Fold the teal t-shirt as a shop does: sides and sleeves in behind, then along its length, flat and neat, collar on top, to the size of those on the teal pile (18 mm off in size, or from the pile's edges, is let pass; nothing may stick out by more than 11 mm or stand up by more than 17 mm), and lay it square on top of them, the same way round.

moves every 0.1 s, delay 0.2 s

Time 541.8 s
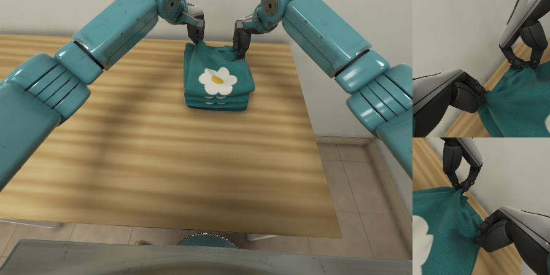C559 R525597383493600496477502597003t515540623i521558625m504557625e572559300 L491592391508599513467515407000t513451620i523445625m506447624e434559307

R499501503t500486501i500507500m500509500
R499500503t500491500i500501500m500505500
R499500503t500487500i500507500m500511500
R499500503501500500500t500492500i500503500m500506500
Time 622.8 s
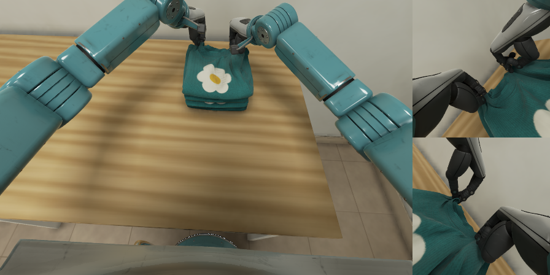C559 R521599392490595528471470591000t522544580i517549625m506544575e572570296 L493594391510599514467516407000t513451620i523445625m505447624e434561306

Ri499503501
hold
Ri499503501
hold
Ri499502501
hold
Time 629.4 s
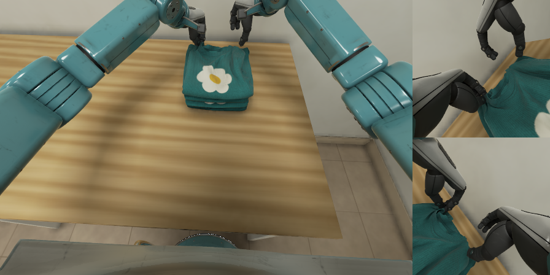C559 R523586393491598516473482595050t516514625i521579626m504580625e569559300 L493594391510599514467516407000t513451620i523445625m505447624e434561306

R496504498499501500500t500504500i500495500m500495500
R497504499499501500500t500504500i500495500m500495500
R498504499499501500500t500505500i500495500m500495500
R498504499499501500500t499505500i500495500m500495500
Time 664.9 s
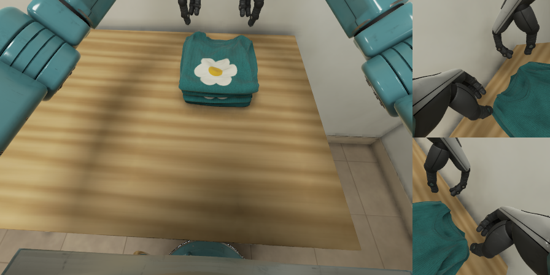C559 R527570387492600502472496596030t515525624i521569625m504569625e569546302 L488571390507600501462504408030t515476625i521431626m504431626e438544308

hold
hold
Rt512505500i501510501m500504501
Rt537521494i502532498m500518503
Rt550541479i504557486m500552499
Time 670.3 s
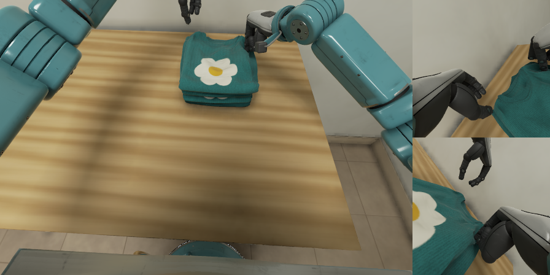C559 R529586375489596527468471590000t521544580i518548625m507544575e589569289 L489571390507600502462505408030t515476625i521431626m504431626e439544308

R503501500
R503501500
R503501500
R503502500
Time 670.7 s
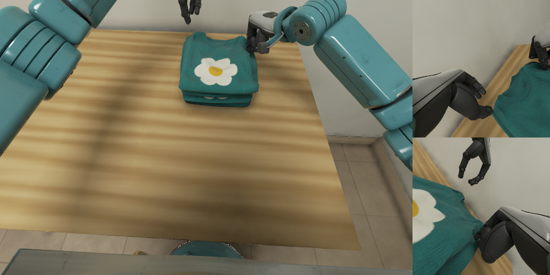C559 R530586375489596527468471590000t521544580i518548625m507544575e590569288 L489571390507600502462505408030t515476625i521431626m504431626e439544308

hold
R501501499
Ri499500500
R500500500
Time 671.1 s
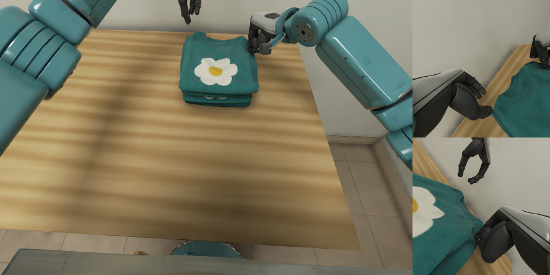C559 R531587375489596527468470590000t521544580i518548625m507544575e591569288 L489571390507600502462505408030t515476625i521431626m504431626e438544308

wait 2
R500496500
R500492500
R500488499
R500486499499501499500
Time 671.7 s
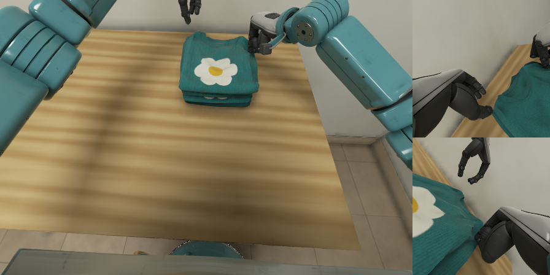C559 R532586375489596527468471590000t521544580i517548624m507544575e591569288 L489571390507600502462505408030t515476625i521431626m504431626e438544308

R500486500496504499500
R499486500494507500500
R499486500493508500500
R499488501492508499500
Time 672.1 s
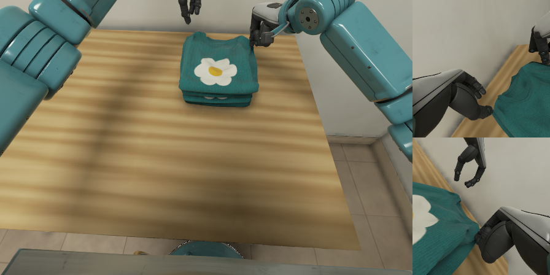C559 R532581374490596525470473592000t521544580i517548624m507544575e590566290 L489571390507600502462505408030t515476625i521431626m504431626e438544308

R499490501492507499500
R499493500493506500500
R499495500495505500500
R498496500497504500500
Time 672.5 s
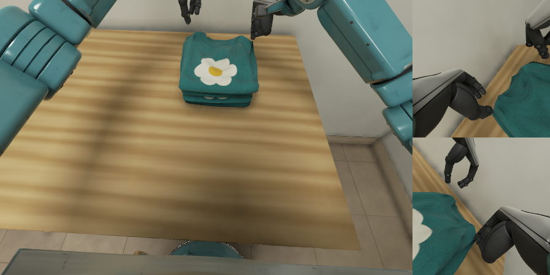C559 R531576374493599515481484597000t521544580i517548624m507544575e585561294 L489571390507600502462505408030t515476625i521431626m504431626e439544308

hold
R500500500499501500500
hold
hold
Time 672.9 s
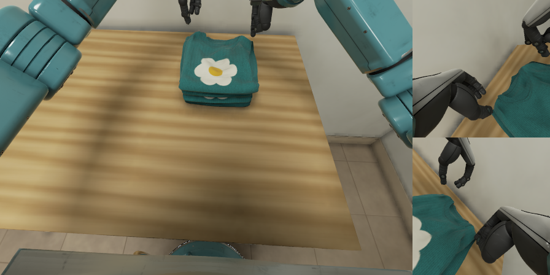C559 R531574374493599510486489598000t521544580i517548624m507544575e583558296 L489571390507600502462505408030t515476625i521431626m504431626e439544308

R502500496501499500500
R504501493502498500500
R507502491503498500500
R507503489504498500500
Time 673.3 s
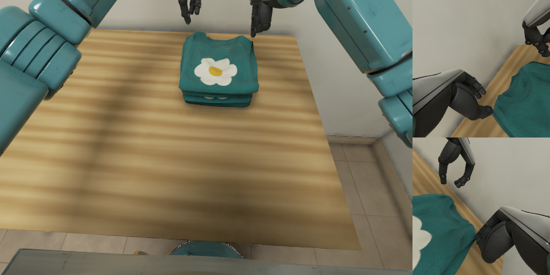C559 R531574373493599510486489598000t521544580i517548624m507544575e583559295 L489571390507600502462505408030t515476625i521431626m504431626e439544308

R508505486505497500500
R508507486505496500500
R508508486505496500500
R506509487505496500500
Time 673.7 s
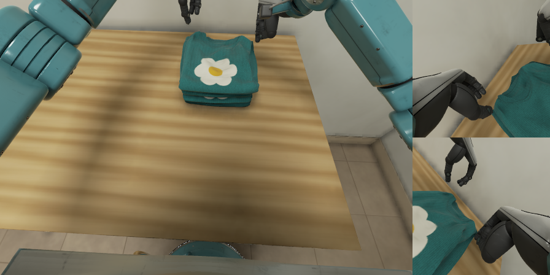C559 R534575369493598516483483597000t521544580i517548624m507544575e590563291 L489571390507600502462505408030t515476625i521431626m504431626e439544308

R505511488505497500500
R505513489504498500500
R504514491504499500500
R502515492503500500500
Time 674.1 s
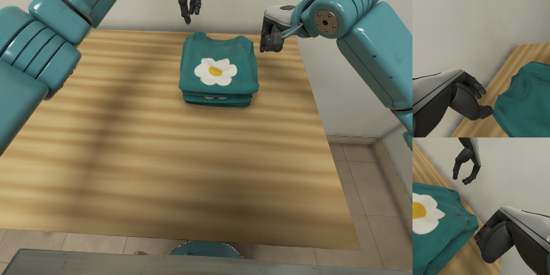C559 R537579363492597523478476594000t521544580i517548624m507544575e597568285 L489571390507600502462505408030t515476625i521431626m504431626e438544308

R501514494502500500500e507506491
R499512496
R498510498501500500500
R496508499
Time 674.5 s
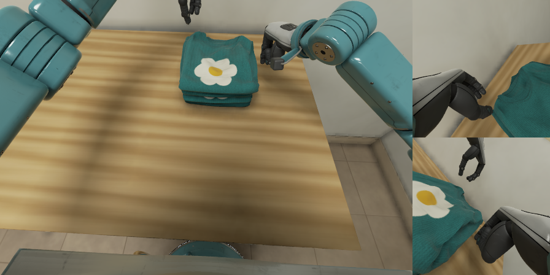C559 R538585360492596527477471593000t521544580i517548624m507544575e600572280 L489571390507600502462505408030t515476625i521431626m504431626e438544308

R495504500
R496501500
R496500500
R496499500
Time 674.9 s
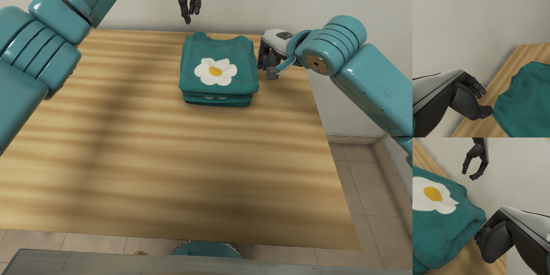C559 R536589360492595529477470593000t521544580i517548624m507544575e600574279 L489571390507600502462505408030t515476625i521431626m504431626e438544308

R496499501
R496500501
R496500500
R496500500
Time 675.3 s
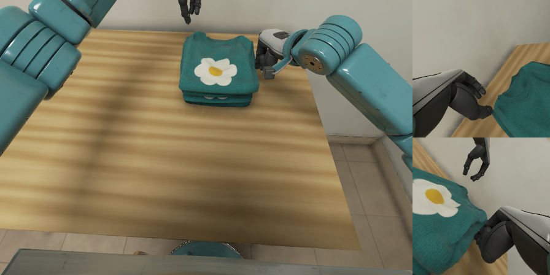C559 R535588360492595529477470593000t521544580i517548624m507544575e599574280 L489571390507600502462505408030t515476625i521431626m504431626e439544308

R496500500
R496500500
hold
hold
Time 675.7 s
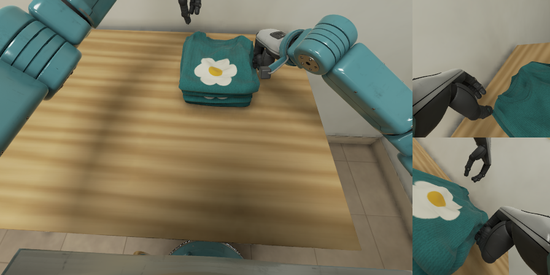C559 R533588360492595529477470593000t521544580i517548624m507544575e597574281 L489571390507600502462505408030t515476625i521431626m504431626e439544308

hold
R503500499
R506500498
R509500497
R510500494
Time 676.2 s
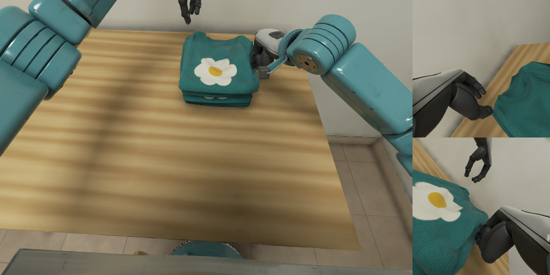C559 R533588360492595529477470593000t521544580i517548624m507544575e597574281 L489571390507600502462505408030t515476625i521431626m504431626e439544308

R510500490
R508499486
R505499484
R502500483
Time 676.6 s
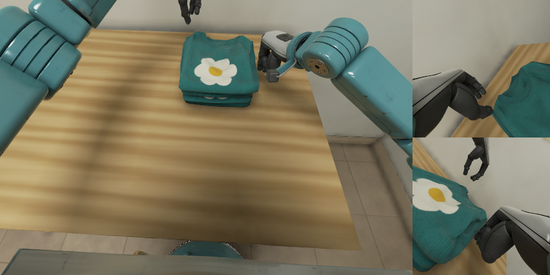C559 R537588357492595529477470593000t521544580i517548624m507544575e601574278 L489571390507600502462505408030t515476625i521431626m504431626e438544308

R501501484
R500500487
R499500489
R499500491
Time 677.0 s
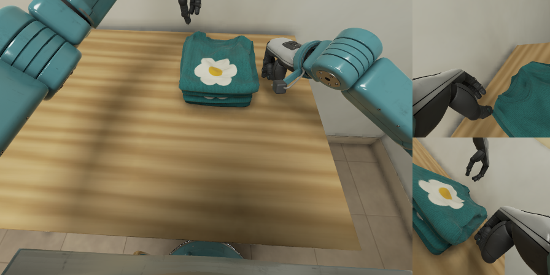C559 R538588350492595529477470593000t521544580i517548624m507544575e605575274 L489571390507600502462505408030t515476625i521431626m504431626e438544308

R499500495
hold
hold
hold
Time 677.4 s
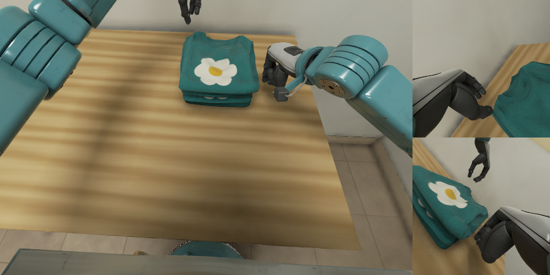C559 R538588346492595529477470593000t521544580i517548624m507544575e606575273 L489571390507600502462505408030t515476625i521431626m504431626e438544308

R500500499
R499500497500500501500
R498500495
R498500495
R497500495
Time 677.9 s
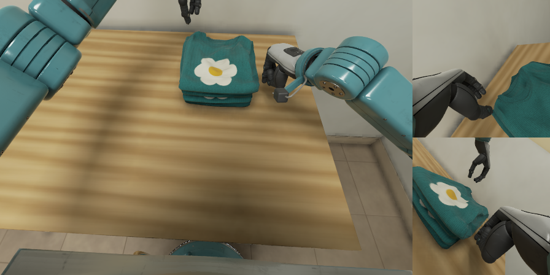C559 R537588345491595529477470593000t521544580i517548624m507544575e606576272 L489571390507600502462505408030t515476625i521431626m504431626e439544308

R496500496
R495500498499500500500
R495499499
R494499500
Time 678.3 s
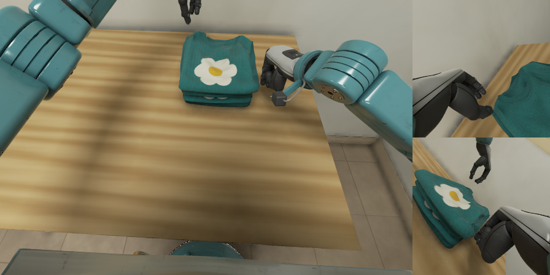C559 R536588343491595529477470593000t521544580i517548624m507544575e605576272 L489571390507600502462505408030t515476625i521431626m504431626e438544308

R493500500
R493500500
R493500501
R494499501e496498504
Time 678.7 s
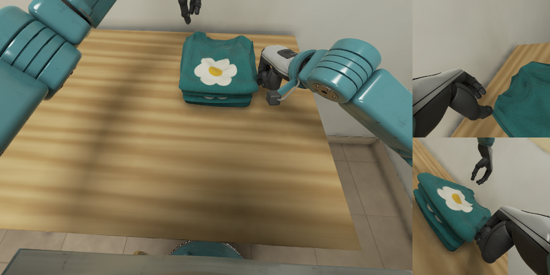C559 R534588343491596528477471593000t521544580i517548624m507544575e603577274 L489571390507600502462505408030t515476625i521431626m504431626e439544308

R496500501e498498503
R498500501e499499502
L500500500
hold
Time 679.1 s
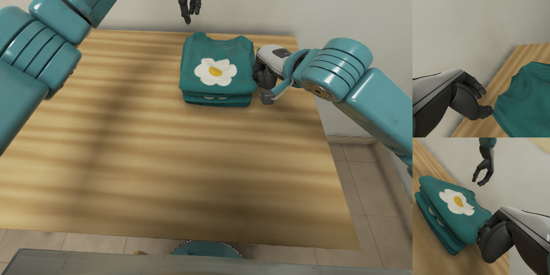C559 R531588344491596528477471593000t521544580i517548624m507544575e602576275 L489571390507600502462505408030t515476625i521431626m504431626e439544309

hold
R504500499
R508500499
R510500500501500500500
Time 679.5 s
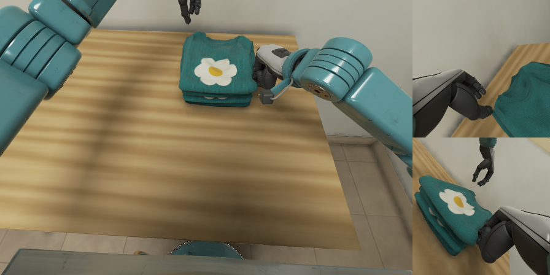C559 R531588344491596528477471593000t521544580i517548624m507544575e601576276 L489571390507600502462505408030t515476625i521431626m504431626e439544308

R510500503
R510500508
R509500514
R507499519
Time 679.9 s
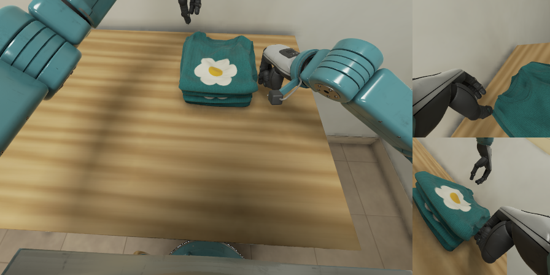C559 R535588344491595529477470593000t521544580i517548624m507544575e604576273 L489571390507600502462505408030t515476625i521431626m504431626e438544308

R507500522
R505500522
R504500521
R502500520
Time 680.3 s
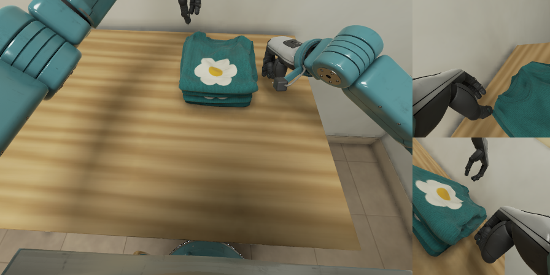C559 R539588353491595528477470593000t521544580i517548624m507544575e604574275 L489571390507600502462505408030t515476625i521431626m504431626e438544308

R501500519
R500500517
R499501514
R498501512
